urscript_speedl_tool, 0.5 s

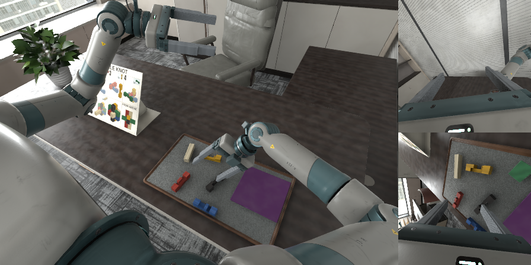R -18 658 452, -65 75 9, 72 65 -25, 102. L 15 239 603, 98 21 -2, -7 21 -98, 128. Base. Camera 746, -5 72 70, 100 8 0

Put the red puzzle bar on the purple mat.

speedl(in_tool([0.024, -0.035, 0.029, 0.05, -0.41, -1.39]), a=5) # right
rq_move(53) # right
speedl(in_tool([0.000, 0.000, -0.001, 0.00, 0.00, 0.00]), a=5) # left
rq_move(0) # left
set_base([0.000, 0.000, 0.000])
